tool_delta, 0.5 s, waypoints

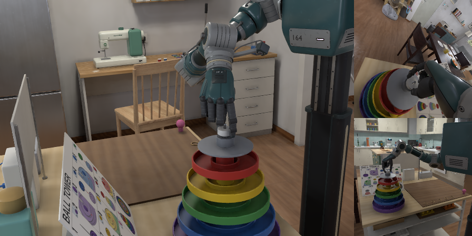R 99 319 832, 1 100 0, -14 0 -99, 9, tips 0 30 125, 30 63 126, 6 45 69, -10 42 63, -21 40 57. Base. Camera 616, -1 33 95, 100 5 0

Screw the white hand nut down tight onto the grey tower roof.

R501500499501500500493t519508497i487494497m500500499r500500499l500500499 B500500500
